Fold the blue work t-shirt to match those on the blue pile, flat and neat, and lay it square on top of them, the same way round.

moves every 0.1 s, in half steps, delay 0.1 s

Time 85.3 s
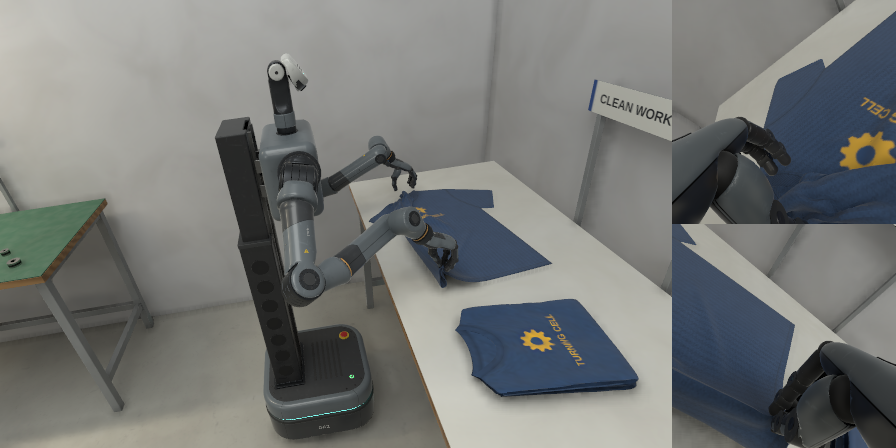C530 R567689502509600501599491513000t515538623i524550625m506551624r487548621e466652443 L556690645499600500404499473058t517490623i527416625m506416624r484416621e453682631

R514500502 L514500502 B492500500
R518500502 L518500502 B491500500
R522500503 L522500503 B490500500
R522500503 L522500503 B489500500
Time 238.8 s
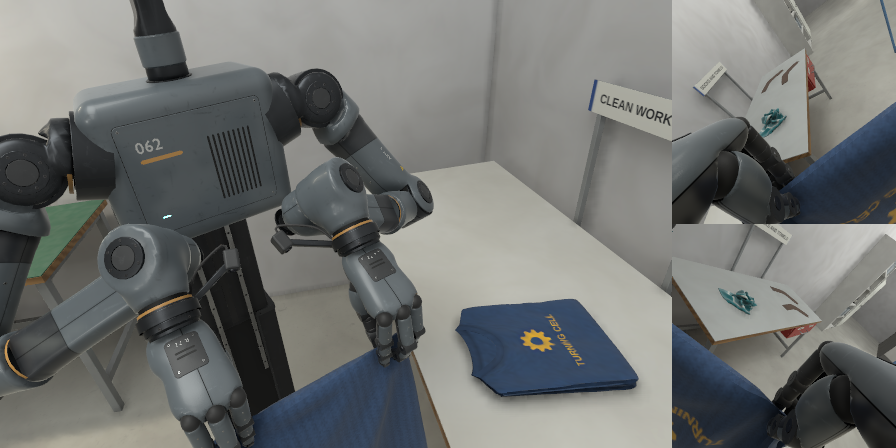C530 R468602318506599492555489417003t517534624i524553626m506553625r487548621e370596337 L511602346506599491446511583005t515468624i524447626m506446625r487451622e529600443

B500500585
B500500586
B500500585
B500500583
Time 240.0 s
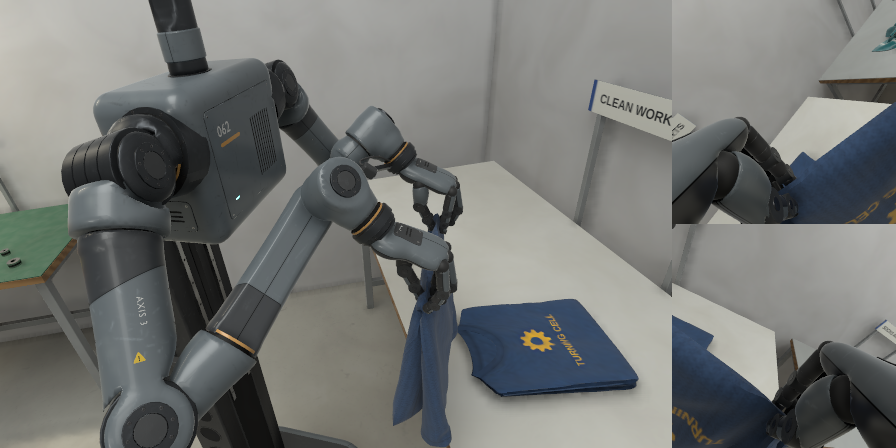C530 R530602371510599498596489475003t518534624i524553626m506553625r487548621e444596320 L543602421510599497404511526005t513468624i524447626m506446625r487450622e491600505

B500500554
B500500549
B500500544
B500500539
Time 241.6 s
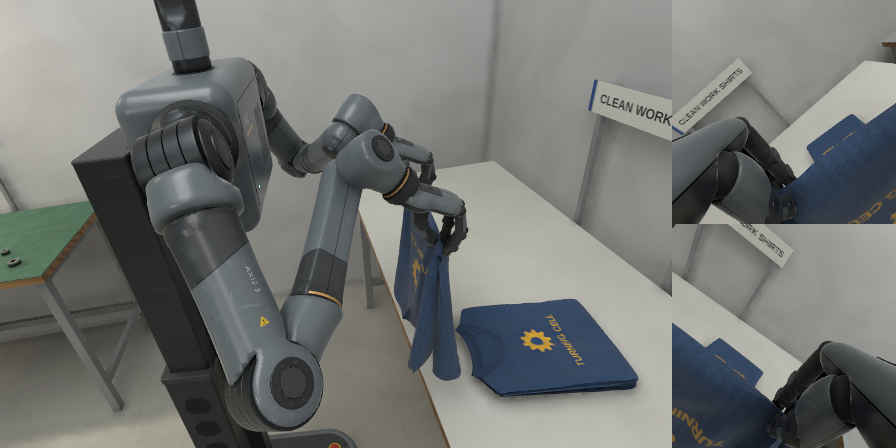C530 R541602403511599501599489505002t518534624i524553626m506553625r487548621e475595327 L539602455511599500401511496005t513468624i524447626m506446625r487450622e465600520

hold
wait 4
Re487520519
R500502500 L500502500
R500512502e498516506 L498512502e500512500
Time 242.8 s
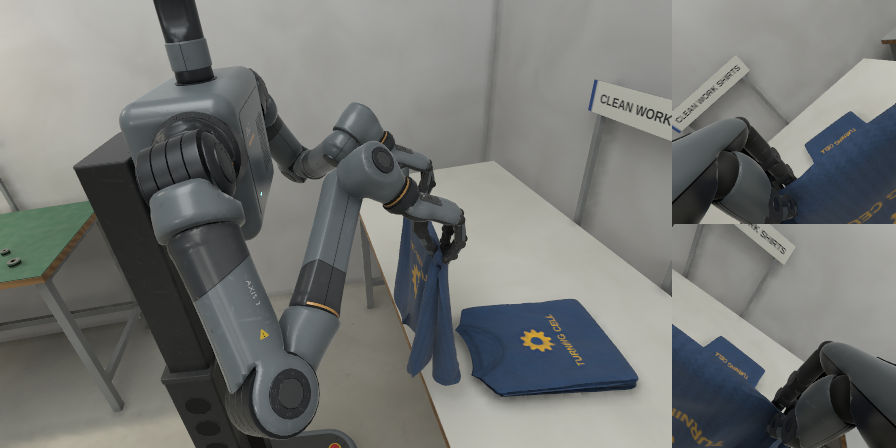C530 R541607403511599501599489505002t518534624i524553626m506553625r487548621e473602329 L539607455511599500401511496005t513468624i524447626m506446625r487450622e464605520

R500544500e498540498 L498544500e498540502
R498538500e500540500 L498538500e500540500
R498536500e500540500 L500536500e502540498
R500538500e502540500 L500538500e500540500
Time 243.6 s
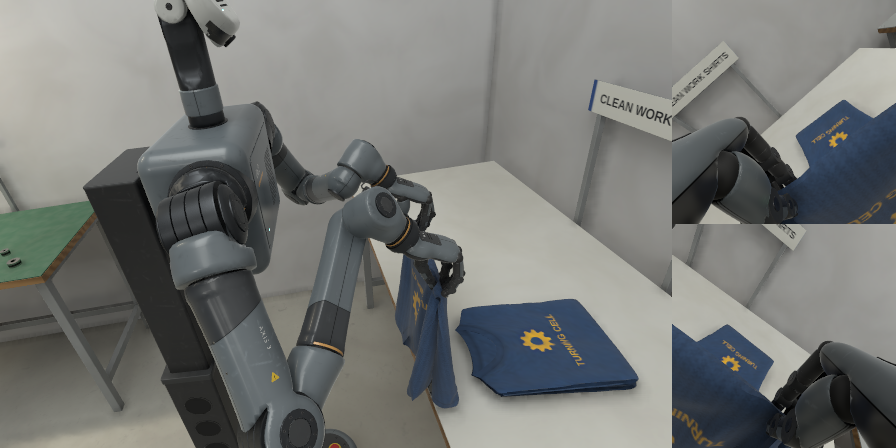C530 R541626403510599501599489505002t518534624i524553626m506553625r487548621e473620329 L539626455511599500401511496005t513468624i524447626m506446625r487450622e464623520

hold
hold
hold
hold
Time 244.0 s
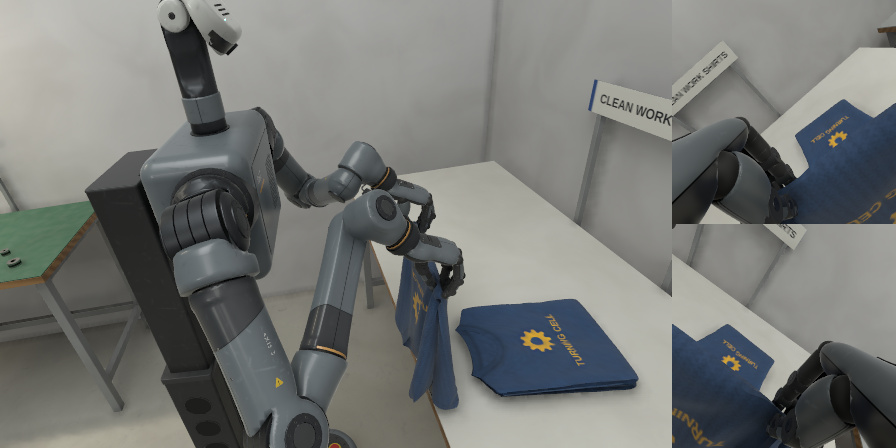C530 R541627403511599501599489505002t518534624i524553626m506553625r487548621e473622330 L539626455511599500401511496005t513468624i524447626m506446625r487450622e465625520

hold
hold
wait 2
R498500498e511482481
B506500500
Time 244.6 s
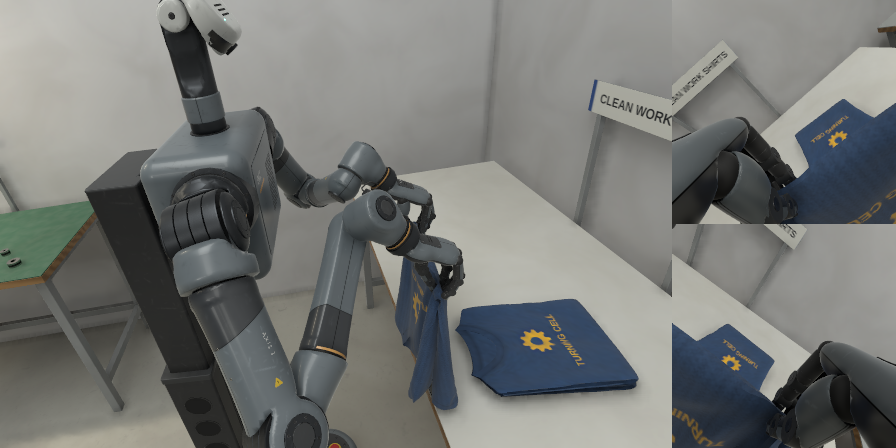C530 R541627403511599501599489505002t518534624i524553626m506553625r487548621e473622329 L539627455511599500401511496005t513468624i524447626m506446625r487450622e465625520

B519500500
B535500499
B546500498
B554500498
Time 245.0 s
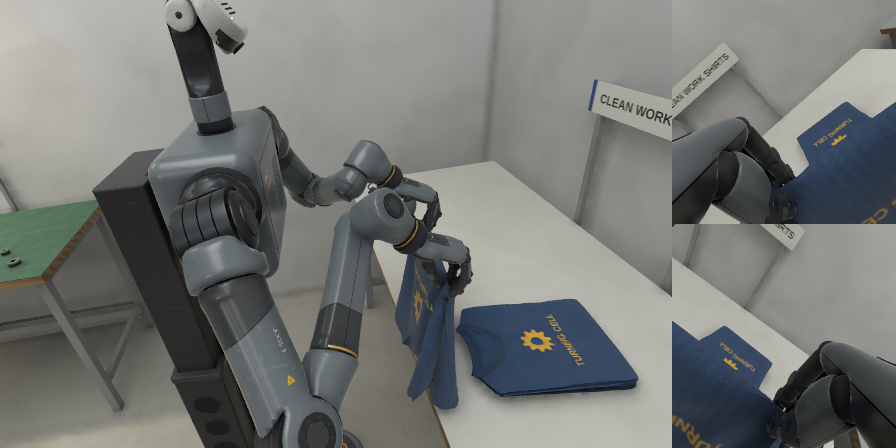C530 R547626403511599501599488505002t518534624i524553626m506553625r487548621e483620327 L545626455512599500401512496005t513468624i524447626m506446625r487450622e473625520

B556500498
B553500498
B544500498
B531500498
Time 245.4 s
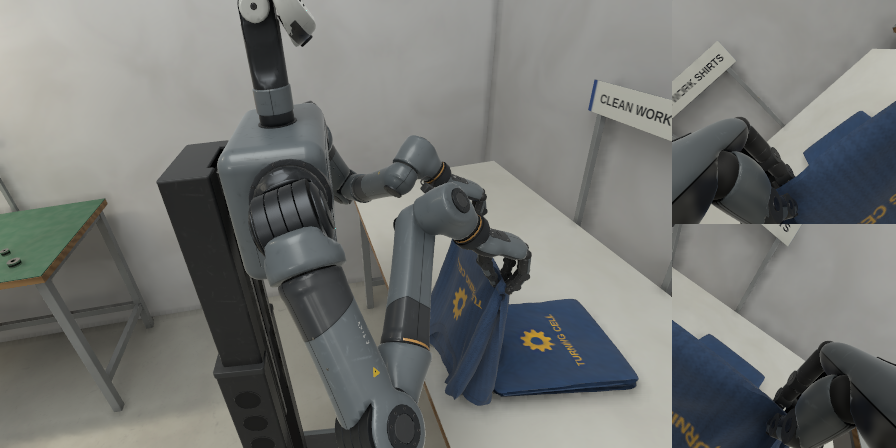C530 R574627403510599501599490504002t518534624i524553626m506553625r487548621e506620328 L572627455510599500401510496005t513468624i524447626m506446625r487450622e497625521

B517500499
hold
hold
hold
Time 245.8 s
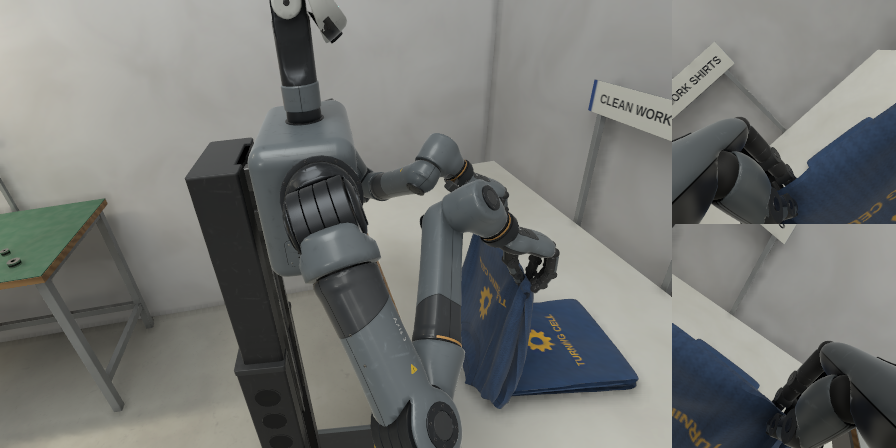C530 R582627403510599501599490504002t518534624i524553626m506553625r487548621e514620328 L581627455510599500401510497005t513468624i524447626m506446625r487450622e506625521

hold
hold
hold
hold
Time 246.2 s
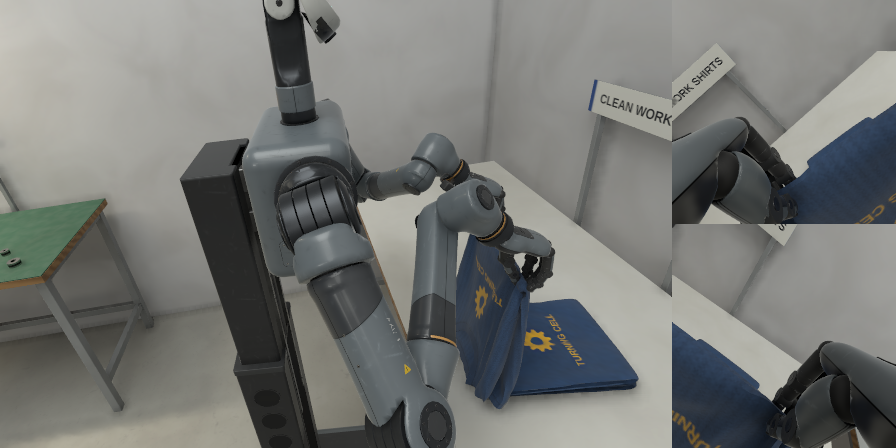C530 R581627403511599501599489504002t518534624i524553626m506553625r487548621e514620328 L579627455511599500401511497005t513468624i524447626m506446625r487450622e506625521

hold
hold
hold
hold
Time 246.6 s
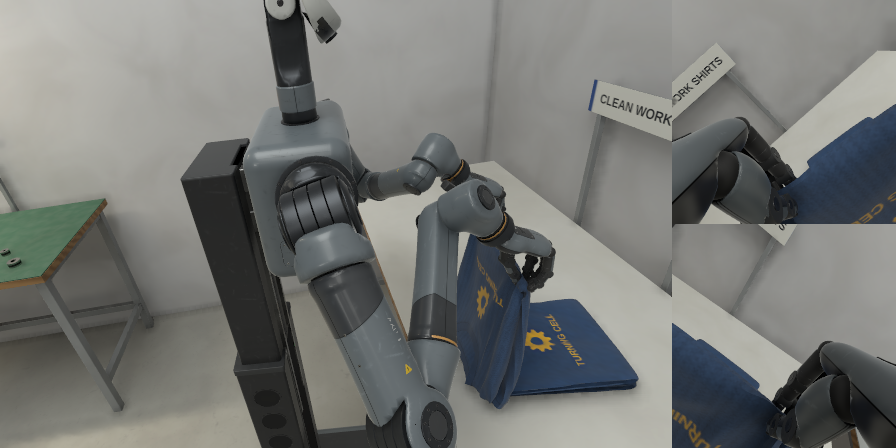C530 R581627403511599501599489504002t518534624i524553626m506553625r487548621e514620328 L579627455511599500401511497005t513468624i524447626m506446625r487450622e506625521

hold
hold
hold
hold
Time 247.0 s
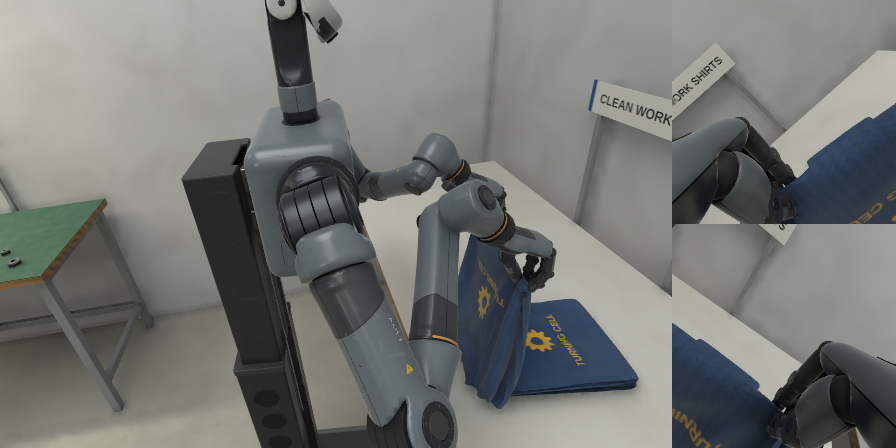C530 R581627403511599501599489504002t518534624i524553626m506553625r487548621e514620328 L580627455511599500401511497005t513468624i524447626m506446625r487450622e506625521

hold
hold
hold
hold
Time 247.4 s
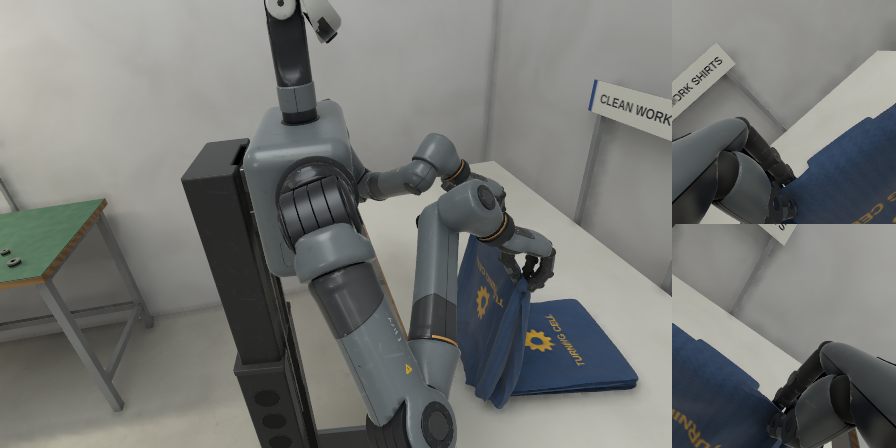C530 R581627403511599501599489504002t518534624i524553626m506553625r487548621e514620328 L579627455511599500401511497005t513468624i524447626m506446625r487450622e506625521

hold
hold
hold
hold
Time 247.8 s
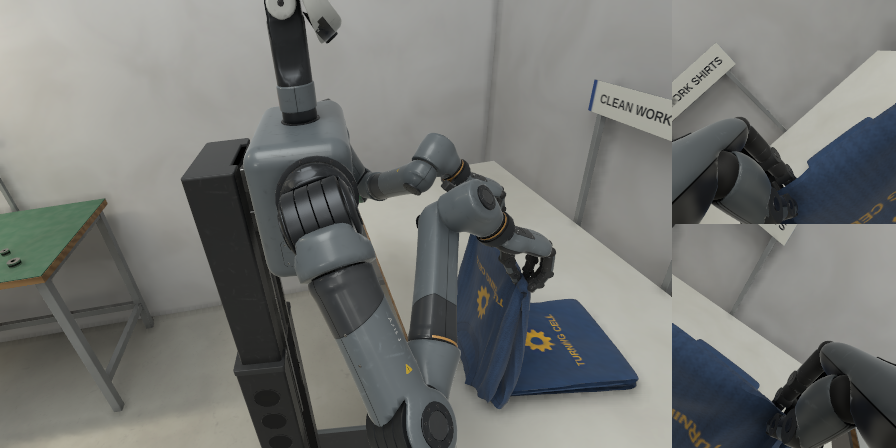C530 R581627403511599501599489504002t518534624i524553626m506553625r487548621e514620328 L579627455511599500401511497005t513468624i524447626m506446625r487450622e506625521

hold
hold
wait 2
R506506500 L506506500
R514510501 L514510501
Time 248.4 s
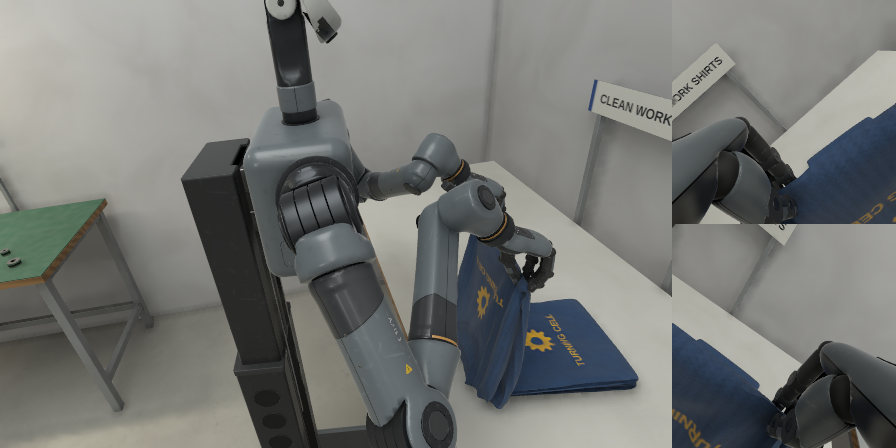C530 R581627403511599501599489504002t518534624i524553626m506553625r487548621e514620328 L579627455511599500401511497005t513468624i524447626m506446625r487450622e506625521

R520514501 L520514501
R522516501 L522514501
R522516503 L522516503
R522516503500500502500 L522516501500500502500
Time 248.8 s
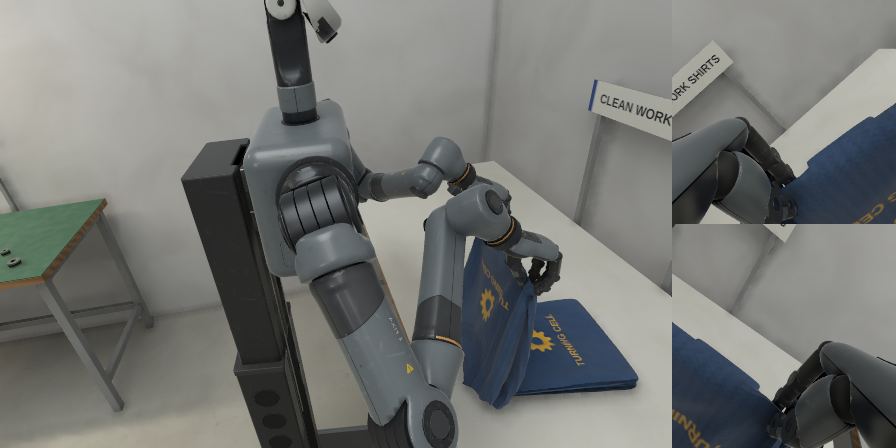C530 R585630403510599501599490504002t518534624i524553626m506553625r487548621e515620329 L583630456510599500401510497005t513468624i524447626m506446625r487450622e507625521

R522518503 L522518501
R524520501 L526520501
R526522501 L526522503
R528522501500500500500 L526522503
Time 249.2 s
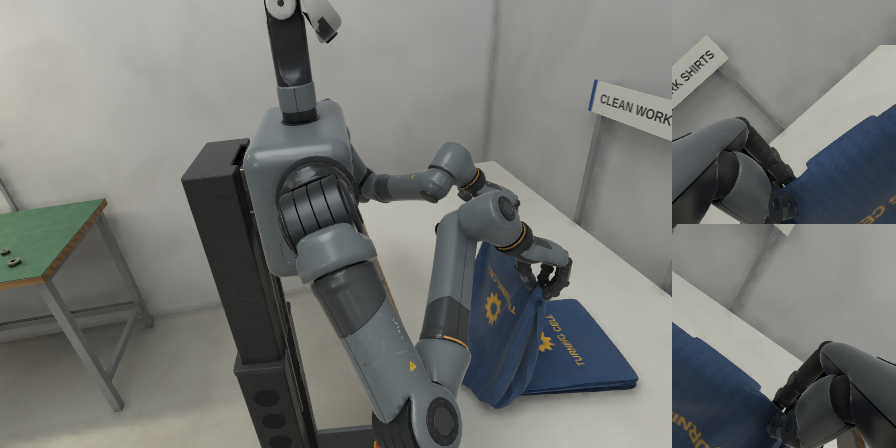C530 R590634404509600501599491504002t518534624i524553626m506553625r487548621e516620330 L589634456509600500400509497005t513468624i524447626m506446625r487450622e508625520

R528522501 L528524501500500502500
R528524503500500502500 L530524501
R530526503 L530526501
R530526501 L530526501500500500500
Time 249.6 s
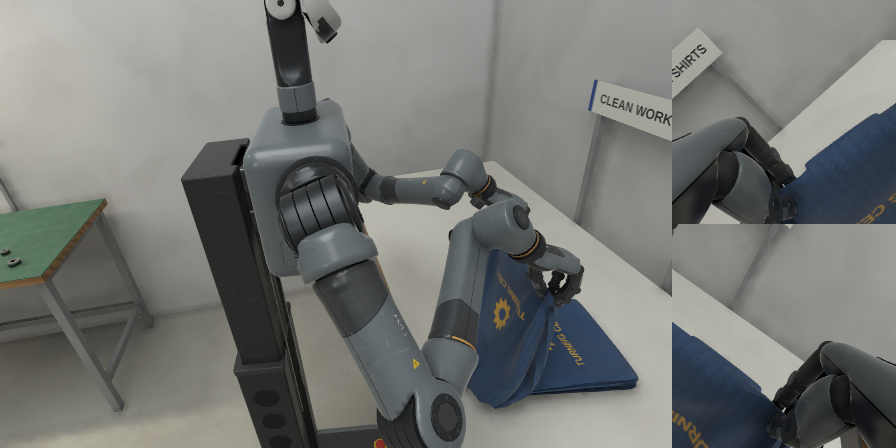C530 R596639404508600501600492504002t518534624i524553626m506553625r487548621e518621332 L595639456508600500400508497005t513468624i524447626m506446625r487450622e510625519

R530528501500500502500 L530526501500500502500
R530530503 L530528501
R532530503500500502500 L532530503498500502500
R532530501500500502500 L532530501498500504500
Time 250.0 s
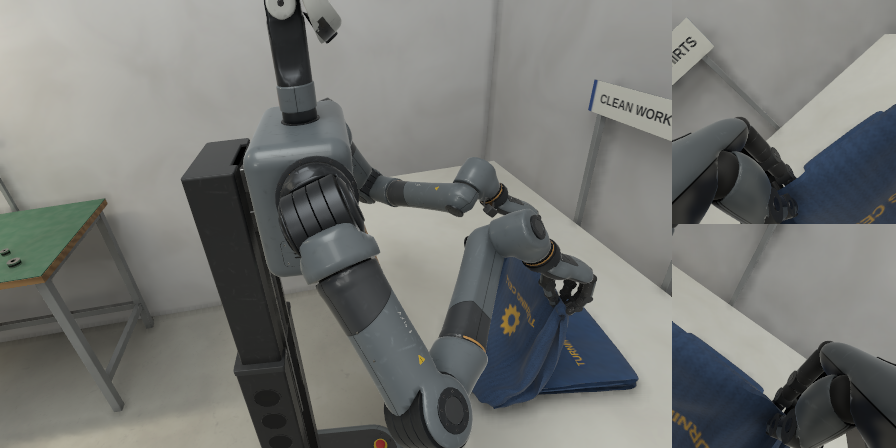C530 R603646404507600500600493503002t518534624i524553626m506553625r487548621e521621334 L602645457507600501400507497005t513468624i524447626m506446625r487450622e512625518

R532530501500500502500e516496507 L532530501
R532530501502500502500 L532532501500500502500
R532532501500500504500 L532532501500500502500e520494495
R530532503 L530532501500500502500
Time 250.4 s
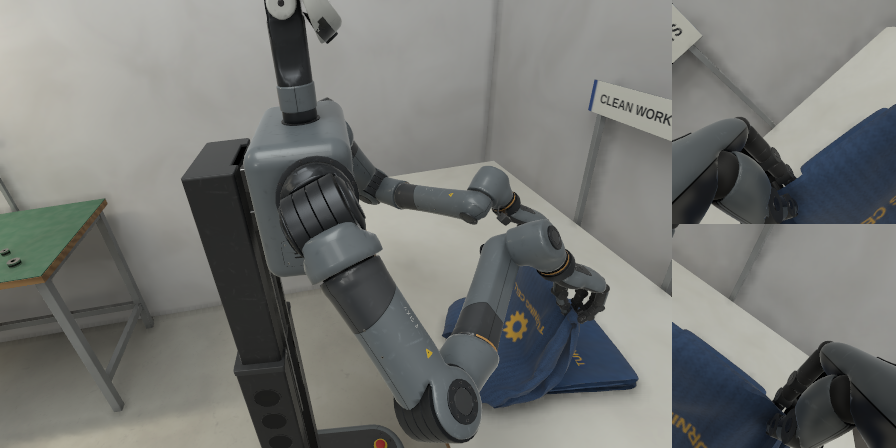C530 R611652405504600501600496503002t518534624i524553626m506553625r487548621e524621336 L609652457504600500400504497005t513468624i524447626m506446625r487450622e516624515

R532532503500500502500 L532532503500500502500
R532532501500500502500 L532532503500500504500
R530532503502500502500 L530532501
R530534501500500502500 L530532501500500502500
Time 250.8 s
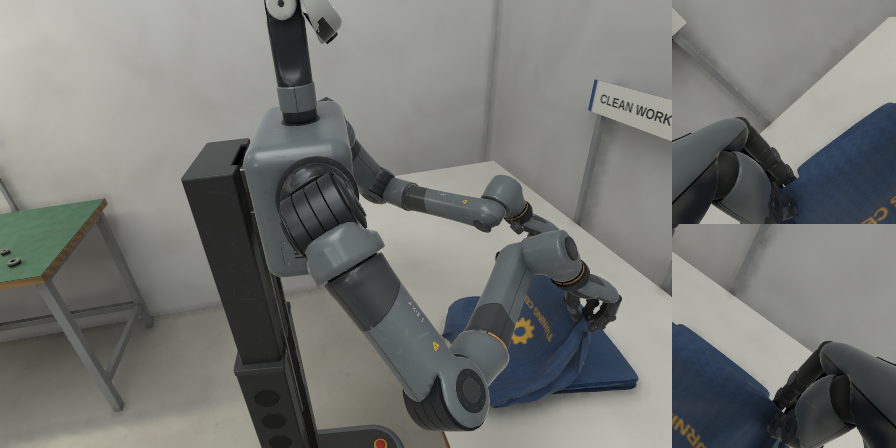C530 R618660405502600500600498503002t518534624i524553626m506552625r487548621e528621340 L616660457502600500400502497005t513468624i524447626m506446625r487450622e520623513

R530532501500500504500 L530532501500500504500
R530530503 L530532501
R530532501500500502500 L530532503500500502500
R528532501500500502500 L528532501500500502500
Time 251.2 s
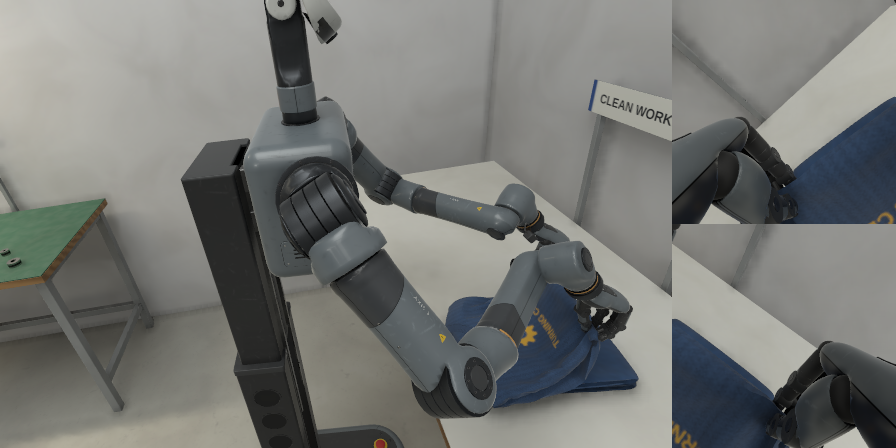C530 R624667405499600501600501503002t518534624i524553626m506552625r487548621e532621345 L623667458499600500400499497005t513468624i524448626m506446625r487450622e524623509

R526532501500500504500 L526532501500500502500
R526530503 L526530501500500504500
R526530501500500502500 L526530501
R526528501500500502500 L526528501500498502500
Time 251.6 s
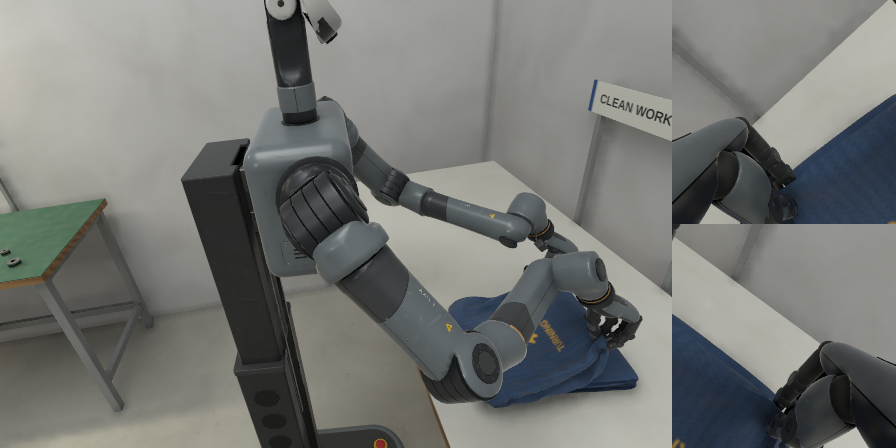C530 R630674406496600500600504503002t518534624i524553626m506552625r487548621e536620350 L629674458496600500400496498005t513468624i524448626m506446625r487450622e529622505

R524528501500500504500 L524528501500498504500
R522526501 L522526501
R522526499500500502500 L522526499500500502500
R522524501500500502500 L520526501500500502500
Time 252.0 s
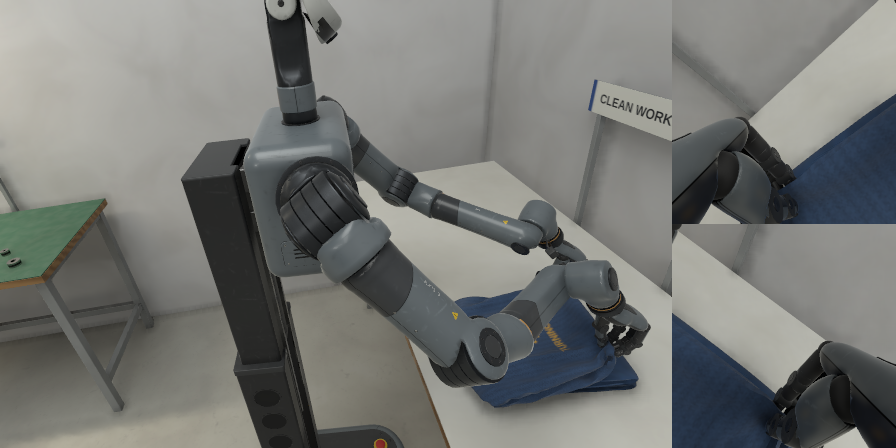C530 R636681406493600500600507503002t518534624i524553626m506552624r487548621e539619356 L634681458494600500400494497005t513468624i524448626m506446625r487450622e533620500

R520524501500500502500 L520522501500500502500
R520522503500500502500 L520522501500500502500
R518520501500500502500 L518520499500500502500
R518518501500500502500 L516520501500500502500
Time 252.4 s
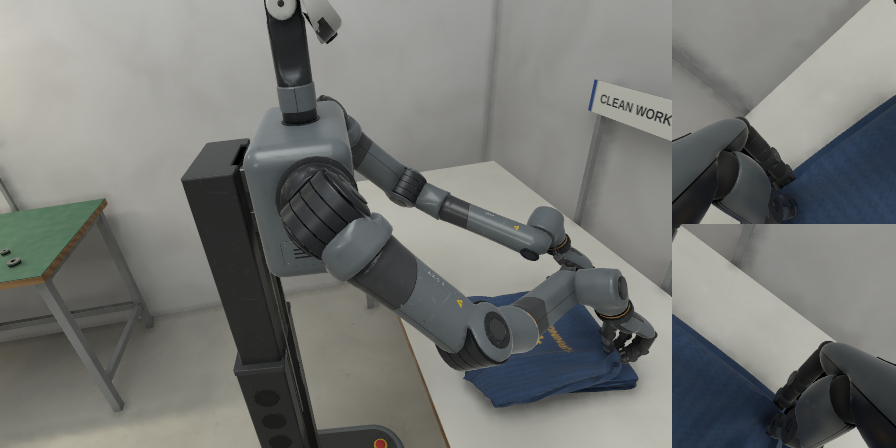C530 R640686406491600500600509503002t518534624i524553626m506552624r487548621e543617362 L639686458491600500400491497005t513468624i524448626m506446625r487450622e538618494

R516518501 L516518501500500502500
R514514501 L514514501
R508508500500500500500 L508508500
hold
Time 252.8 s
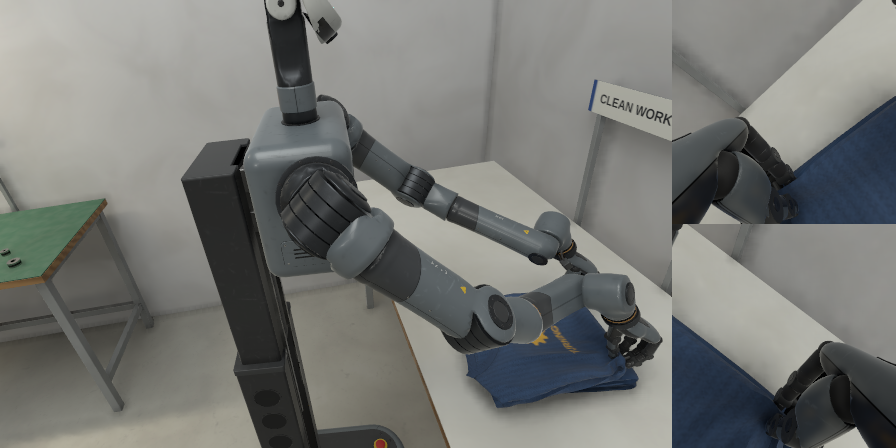C530 R644690406490599501599510503002t518534624i524553626m506552625r487548621e546615368 L642690458490599500401490497005t513468624i524448626m506446625r487450622e541615488

hold
hold
hold
hold
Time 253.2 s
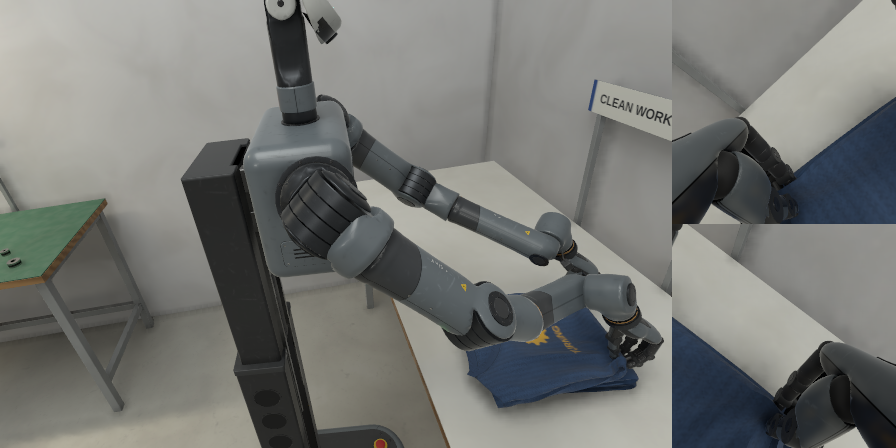C530 R644691406490599500599510503002t518534624i524553626m506552625r487548621e546615368 L643690458490600500401490497005t513468624i524448626m506446625r487450622e542615488

R492488500 L492490500
R482478499500500498500 L482478501500500498500
R474472497500500496500e482510455 L476470499500500496500
R472468499500500496500e482508455 L472466499500500496500
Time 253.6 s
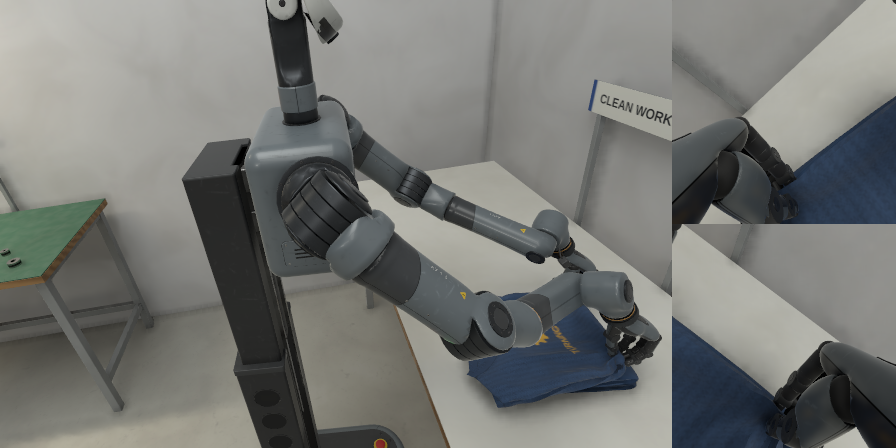C530 R642688406491600500600509503002t518534624i524553626m506552624r487548621e545616365 L640688458491600500400491497005t513468624i524448626m506446625r487450622e539617491

R470464499500500496500 L470464499500500496500
R468464499500500496500 L470464499500500496500e474510541
R468462499500500496500 L468460499498500496500
R466458499500500496500 L466460501500500496500
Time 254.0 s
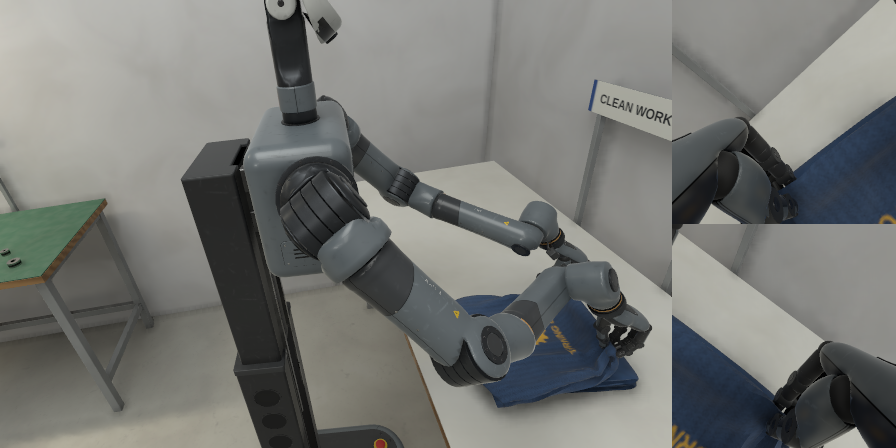C530 R635680406495600500600505503002t518534624i524553626m506552624r487548621e540618355 L634679458495600500400495497005t513468624i524448626m506446625r487450622e533620500

R462456498500500496500 L462458500500500496500
R460456498502500496500 L460454498500500496500
R460454498500500494500 L460452498500500494500
R458452496500500494500 L460452496500500494500
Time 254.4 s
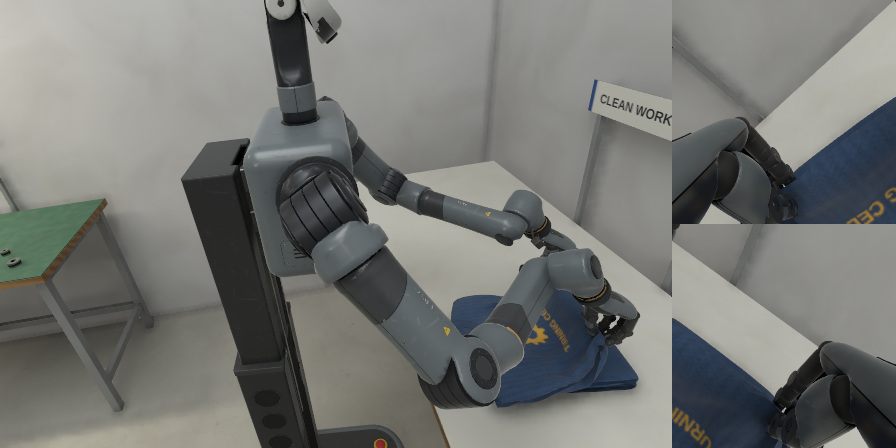C530 R627670405499600501600501503002t518534624i524553626m506552624r487548621e534620347 L626670458499600500400499497005t513468624i524448626m506446625r487450622e527622507

R458450498500500496500 L458452498500500496500
R458450498500500496500 L458450498500500496500
R460448496500500496500e483494471 L458448498500498496500
R460448498500500496500 L458446496500498496500
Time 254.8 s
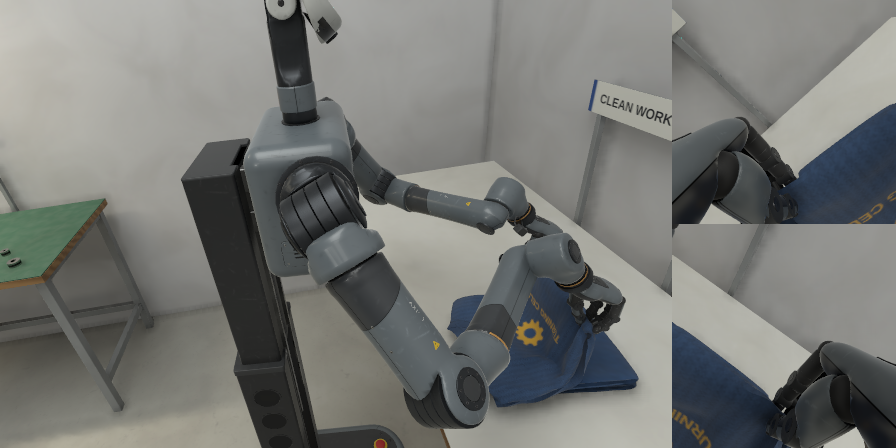C530 R618659405504600501600496503002t518534624i524553626m506552624r487548621e528621341 L616659457504600500400504497005t513468624i524447626m506446625r487450622e520624513

R460448498500500496500 L460446498500500494500
R460444496500500494500 L462446498e487496519
R462444496500498494500 L462444498500500496500
R464444499500498496500 L462444498502500494500
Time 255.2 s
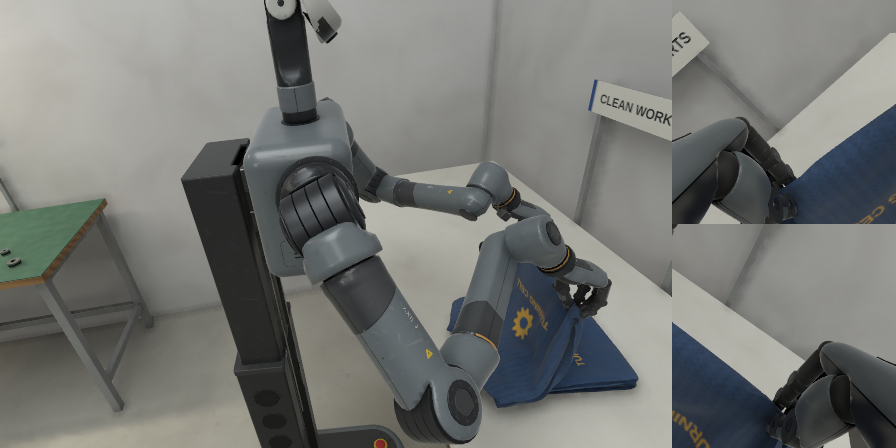C530 R609647405509600501600491503002t518534624i524553626m506552624r487548621e524620336 L608647457508600500400508497005t513468624i524447626m506446625r487450622e516624517

R466444499500500496500 L466444499
R470444497500500496500 L472444497500500496500
R478446497498500496500 L476444497500500496500
R480446497e512488494 L480446499500498496500
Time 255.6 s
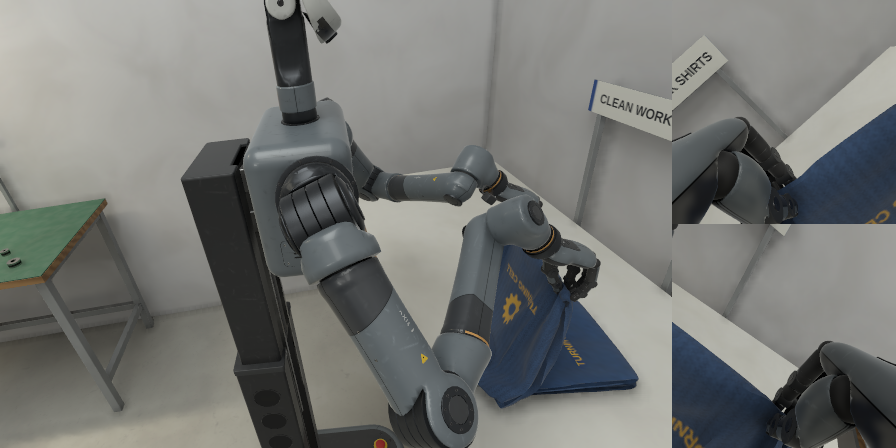C530 R602634404512599501599488504002t518534624i524553626m506552624r487548621e522619333 L601634456512599500401512497005t513468624i524447626m506446625r487450622e514623519

R482446499500500498500 L484446499
R486448499500500496500 L484448497500500498500
R488450498500500496500 L486452497500500496500
R488452498 L488452500e518490503
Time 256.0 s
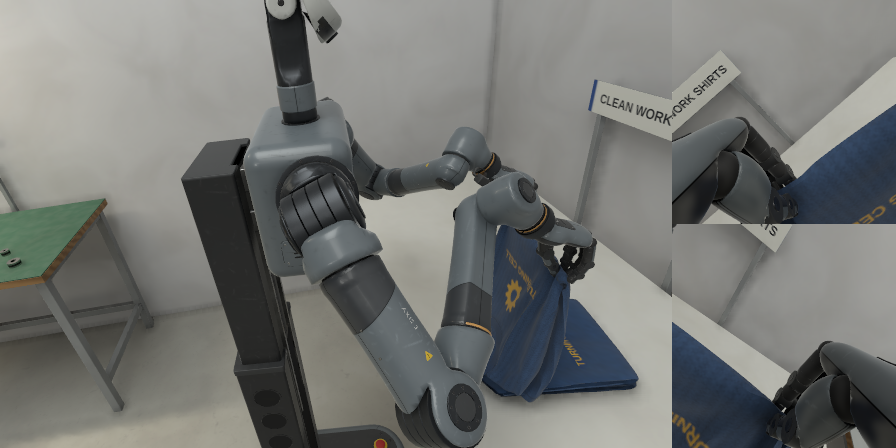C530 R599623404515599501599485504002t518534624i524553626m506552624r487548621e524618332 L597623456515599500401515496005t513468624i524447626m506446625r487450622e516622518

R490456500500500498500 L490454500500500498500
R492458500 L494458500500500498500
R496462500500500498500 L496462500500500498500
R496468500500500498500 L496468500
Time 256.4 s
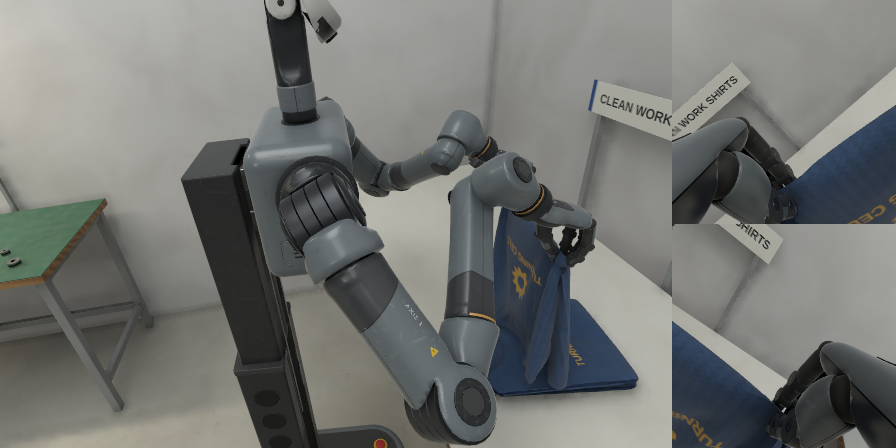C530 R597613404517599501599483504002t518534624i524553626m506552624r487548621e527616333 L595613456517599500402517496005t513468624i524447626m506446625r487450622e520620518

R498482500 L498480500
L498494500
R500498500
hold
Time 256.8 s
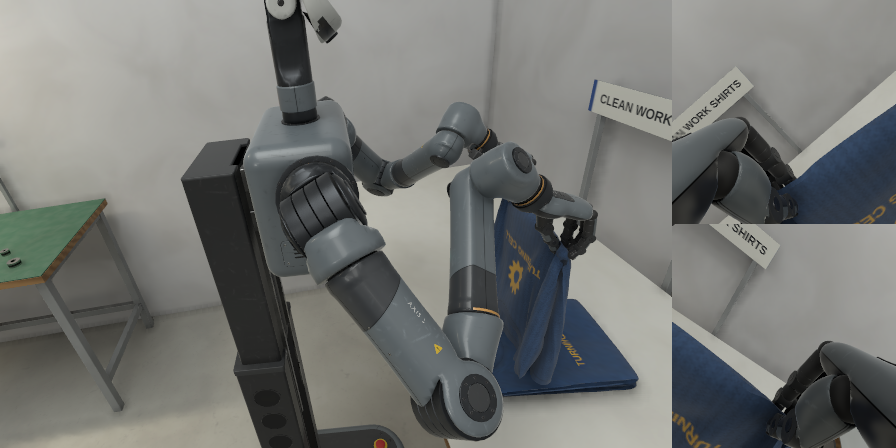C530 R597610404517599501598483504002t518534624i524553626m506552625r487548621e529615334 L595610456517599500402517496005t513468624i524447626m506446625r487450622e522620517

L500500500
hold
L500498500500500498500
hold
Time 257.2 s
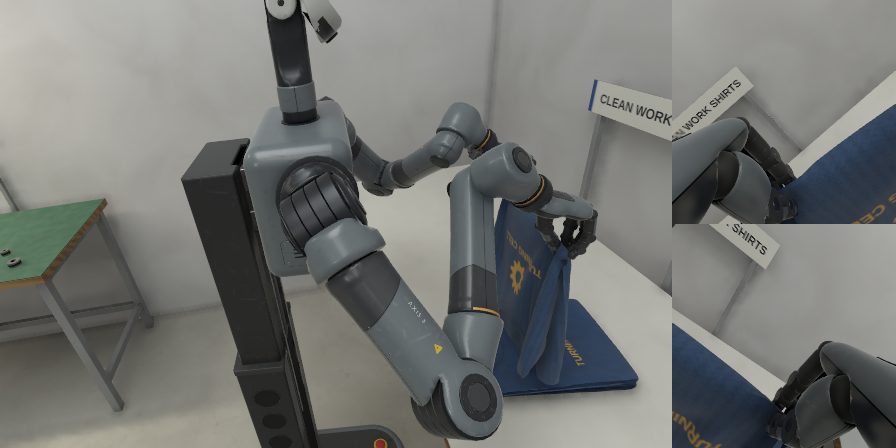C530 R597610404517599501598483504002t518534624i524553626m506552625r487548621e529615334 L595610456517599500402517496005t513468624i524447626m506446625r487450622e522620517

hold
B494500500
B482500500
L494498500 B470500500
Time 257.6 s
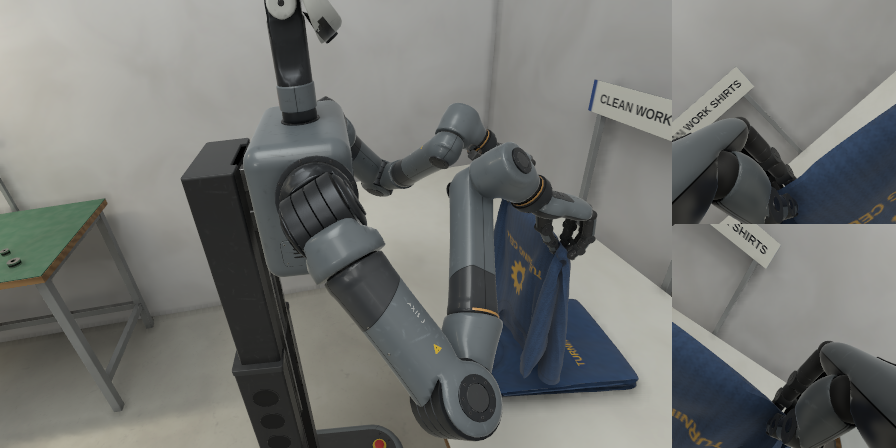C530 R596610404517599501599483504002t518534624i524553626m506552625r487548621e528615334 L594610456517598500402517496005t513468624i524447626m506446625r487450622e521620517

B459500500
B450500501
B443500501
B439500501
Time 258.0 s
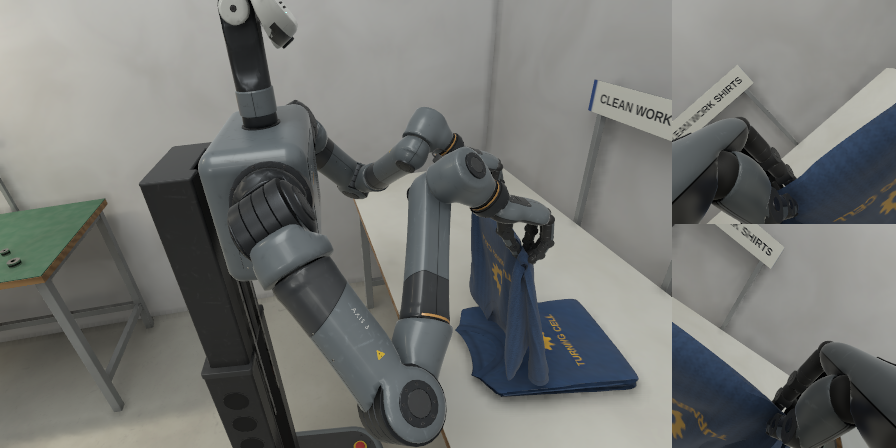C530 R576610403517599501598483504002t518534624i524553626m506552624r487548621e511615333 L574610455518598500402518496005t513468624i524447626m506446625r487450622e504620516

B437500500
B438500500
B441500500
B447500500
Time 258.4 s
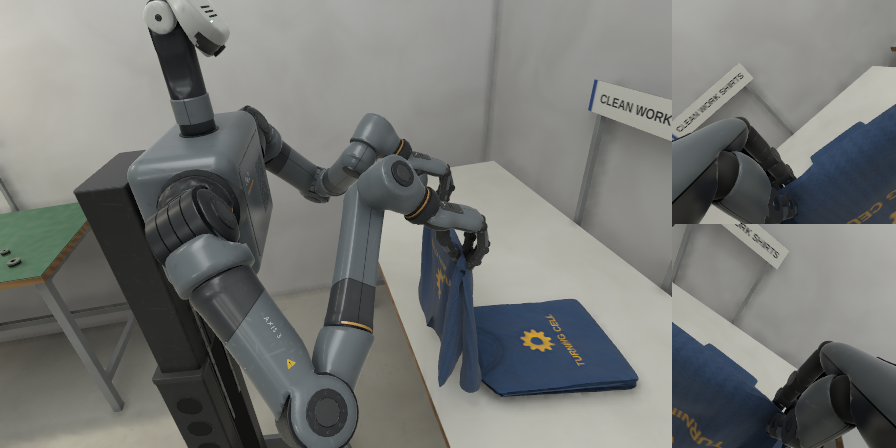C530 R548610402517598501598483504002t518534624i524553626m506552625r487548621e484615332 L546610454518598500402518496005t513468624i524447626m506446625r487450622e477620515

B455500500
B464500500
B476500500
B489500500
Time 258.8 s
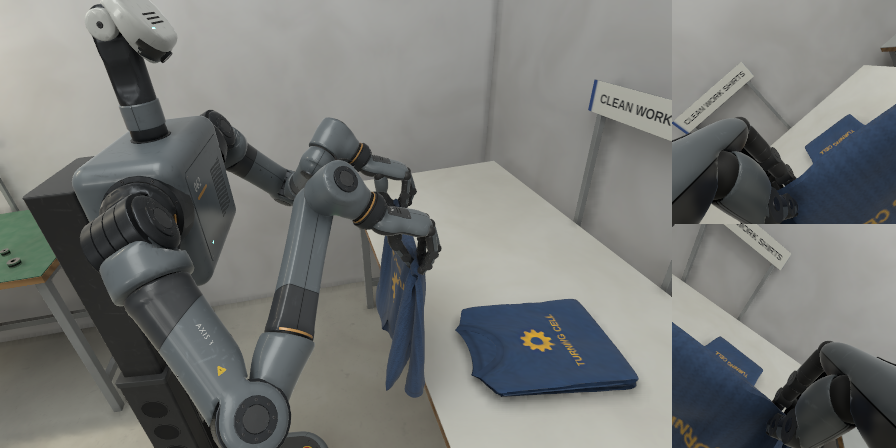C530 R529609401518598501598482504002t518534624i524553626m506552625r487548621e464615331 L527609454518598500402518496005t513468624i524447626m506446626r487450622e456620515

hold
hold
hold
hold
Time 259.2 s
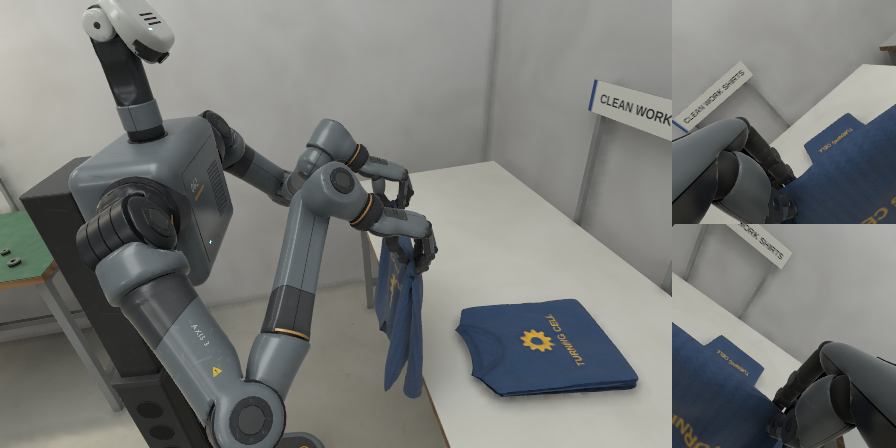C530 R529610401517599501598483504002t518534624i524553626m506552625r487548621e461615331 L527610454518598500402518496005t513468624i524447626m506446626r487450622e453620515

hold
hold
R500500500 L500500500
hold
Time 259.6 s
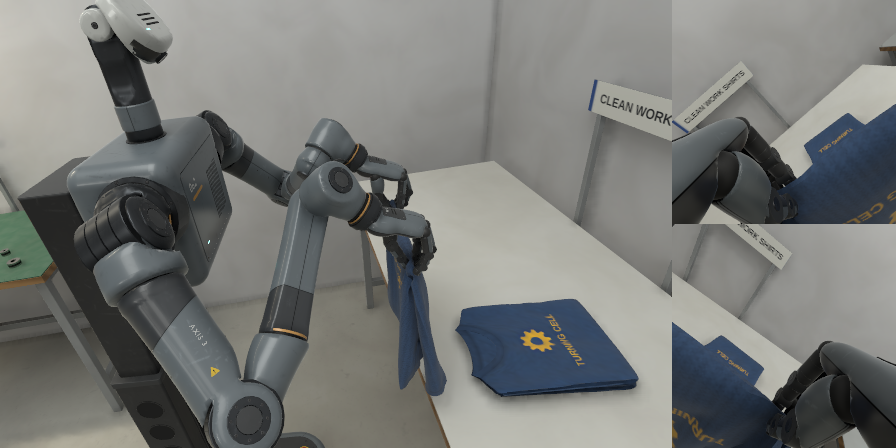C530 R528610401517598501598483504002t518534624i524553626m506552625r487548621e461615331 L526610453518598500402518496005t513468624i524447626m506446626r487450622e454620515

hold
hold
hold
hold
